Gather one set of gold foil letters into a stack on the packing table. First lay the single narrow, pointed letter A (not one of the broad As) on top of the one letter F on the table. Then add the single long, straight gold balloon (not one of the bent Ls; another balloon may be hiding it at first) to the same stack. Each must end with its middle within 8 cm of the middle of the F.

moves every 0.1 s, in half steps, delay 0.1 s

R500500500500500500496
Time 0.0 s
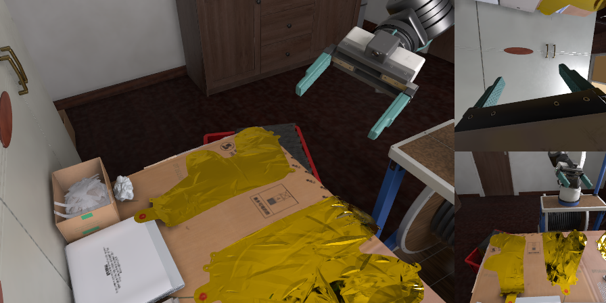C541 R533567347431534436572522434110

R500510500507496500500
R502526501519492504488
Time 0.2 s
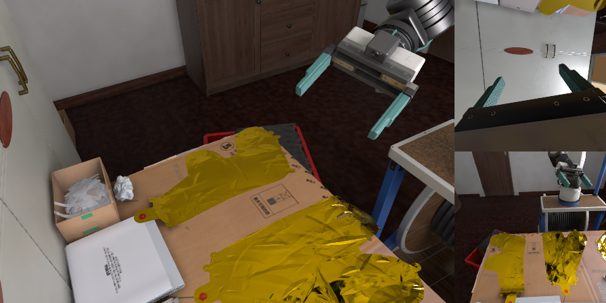C541 R533567347431534436572523435110

R500542503532484507500
R502556504544478508492
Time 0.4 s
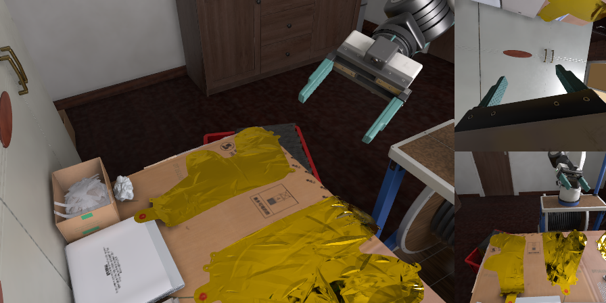C541 R534571347433539436574530440098

R504564505548474508500
R505564506547472510492
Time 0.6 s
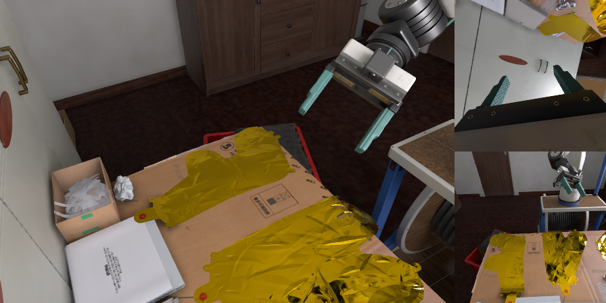C541 R534577348438548438578542454090

R504562508544470510500
R506562509544468510493
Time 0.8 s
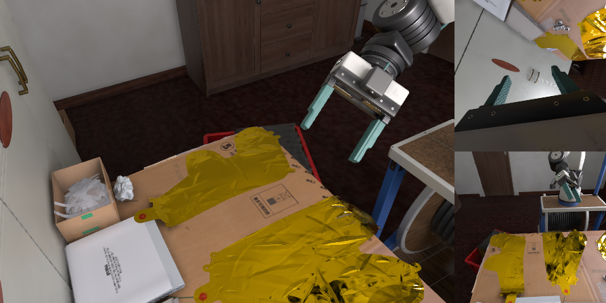C541 R534586349443557441580554476082

R506560509544466510500
R506558509544464510493
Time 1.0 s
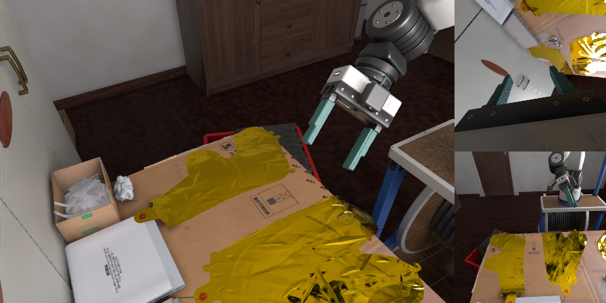C541 R535591349447563443580559491075

R506556509543464509500
R507554510540464510492
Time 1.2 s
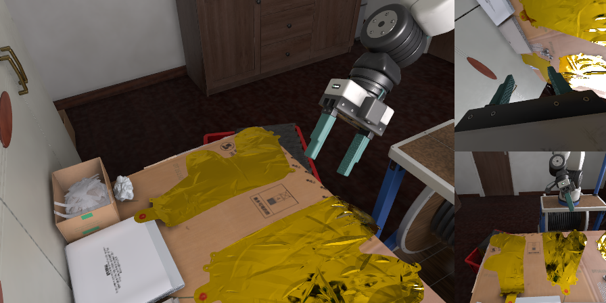C541 R535598350452570447577563512068

R506554512538462509500
R506552512537460510493
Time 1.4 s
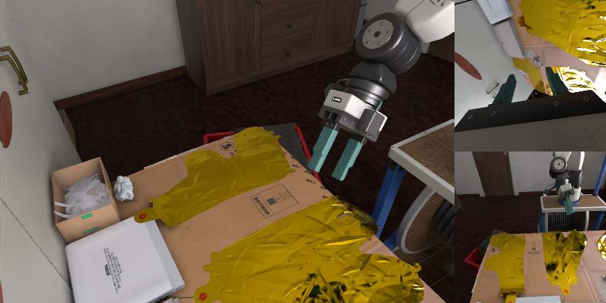C541 R536604352456576452571562532060

R504550511537458510500
R504550511536458509493
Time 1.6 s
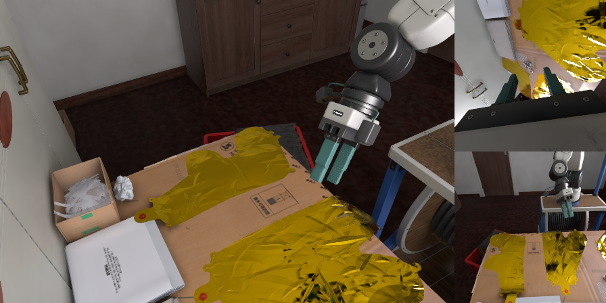C541 R537611353461582458559558556053

R504548511534456508500
R505546514533456509493
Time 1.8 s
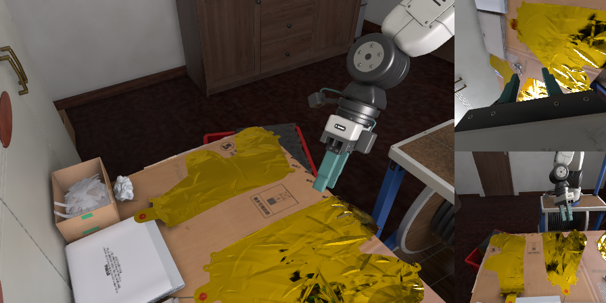C541 R537615354464585461550553568046

R503546512533456509500
R503546510531454508500
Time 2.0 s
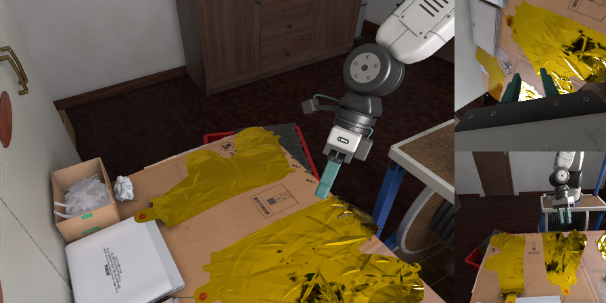C541 R537620356466588466535545582039

R502544511530452507500
R503544512528452509500
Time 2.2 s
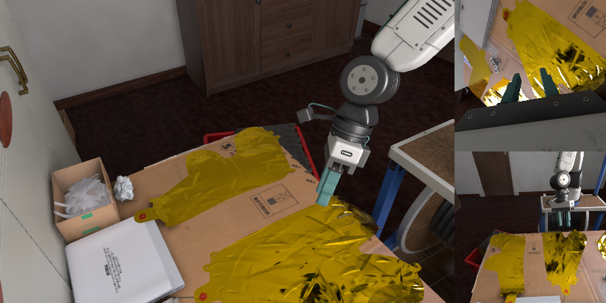C541 R538625357470591471518536592039

R502542511528452509500
R500542510528452509497
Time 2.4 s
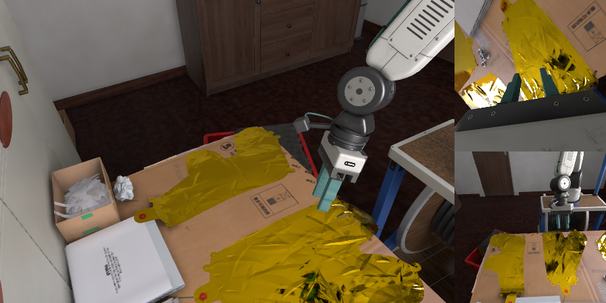C541 R538630358471592475499526597039

R500540510527452507500
R500540510525452506500
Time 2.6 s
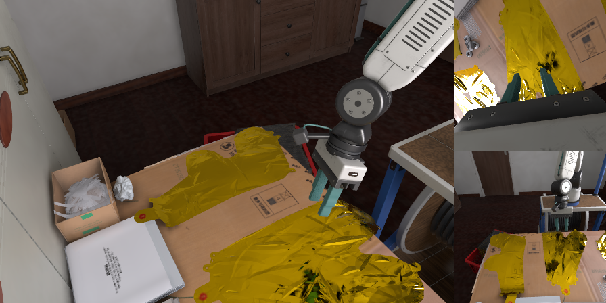C541 R538634359472594480480515597039

R500534507521458505500
R499524504515468503500
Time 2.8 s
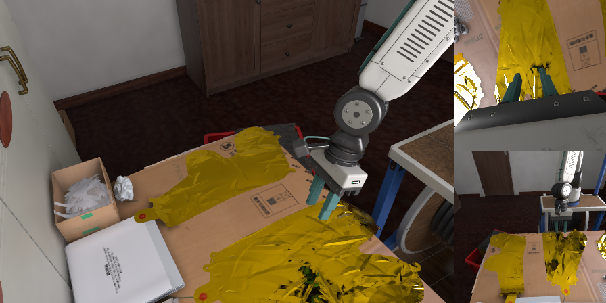C541 R538639360474595483463506593036

R500512503509482502500
R502506501504494501500
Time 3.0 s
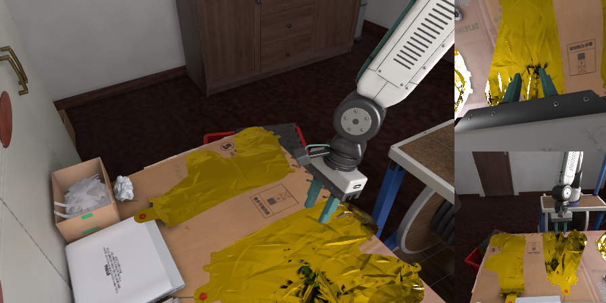C541 R537641360474595485453501588036

hold
hold
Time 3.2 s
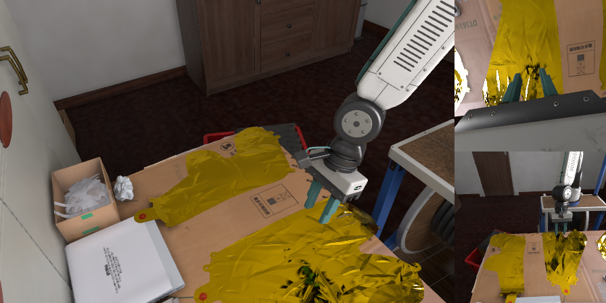C541 R538641361474596486452500588036

R499502502
R498512506
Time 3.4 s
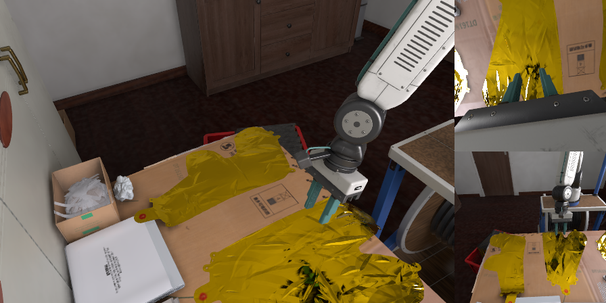C541 R538641361474596486452500588036

R498526509
R498540513
